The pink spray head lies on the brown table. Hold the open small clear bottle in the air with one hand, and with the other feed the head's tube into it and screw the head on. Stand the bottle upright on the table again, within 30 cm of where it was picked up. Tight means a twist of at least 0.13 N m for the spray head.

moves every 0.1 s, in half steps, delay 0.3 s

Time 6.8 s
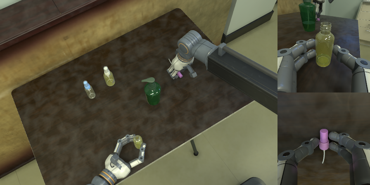C561 R524742409490598516415500448017t500483645i512517646m488517646e547678381 L481736331560516578579500439028t500523646i512478646m488478646e465715274

R502500499t500506498i500498499m500496499
Rt500511496i500495498m500492497
Rt500514494i500491497m500489496
Rt500512495
hold
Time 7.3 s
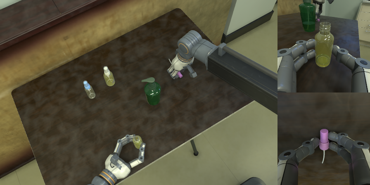C561 R524742409490598516415500448015t500484645i512516646m488517647e547678381 L481736331560515578579500439027t500522645i512478646m488478646e465716274

R502494499 L503496501
R501488497 L506494503
R500476491497502502500 L512490505
R500462484492508507500 L518484508500502500500
R501452477484516512500 L523482512498504501500
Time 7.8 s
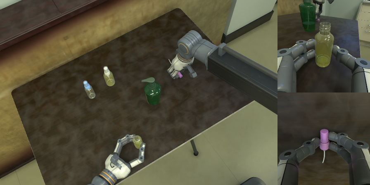C561 R524742409490598516415500448013t500485645i512515646m488516646e547678381 L481736331560515578579500439027t500522645i512478646m488478646e465716274

R501448469477522515500 L527482515499508503500
R499446466473524517500 L529482516501508502500
R500446463472524516500 L530482517500508500500
R499446462471524514500 L530482517498508501500
R498448460471524514500 L530484517498508501500
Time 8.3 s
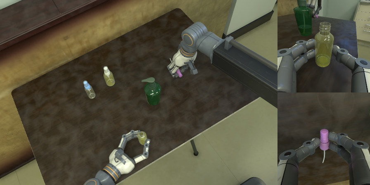C561 R524731402481598503409484462013t500485645i512515646m488516646e551668381 L487733334563516576577500436027t500522645i512478646m488478646e469712278

R498450460468524513500 L532486516500508500500
R500452459468524513500 L533486518500508500500
R499452457467524511500 L531486519500508500500
R498452455468522509500 L531488519498508501500
R498454455467520507500 L533490518499508503500
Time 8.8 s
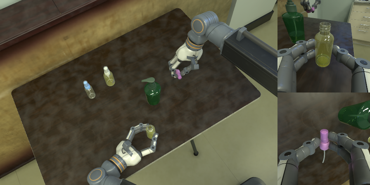C561 R523718392468593483407466490013t500485645i512515646m488516646e558659382 L495729339569517571572500430027t500522645i512478646m488478646e473708284

R498456455465520508500 L533490518501508502500
R498456455464520506500 L533490518500508500500
R497456454463520504500 L530490517500508500500
R496456452463520504500 L532490516498508501500
R498456451463518503500 L533492518498508501500
